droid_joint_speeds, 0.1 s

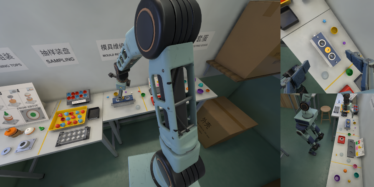R joints -15 23 6 111 -5 28 129, 535 183 963, 29 11 -95, 93 -27 25, 119. Torso joints 355. Base. Head -9 46. Camera 0 123 1492, 69 -10 -72, -15 -99 0

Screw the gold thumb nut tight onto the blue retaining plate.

[0.07, -0.55, 0.03, 0.79, 0.05, -0.87, -0.05, 0.02, 0.000, 0.000, 0.000, 0.00, 0.00, 0.00]
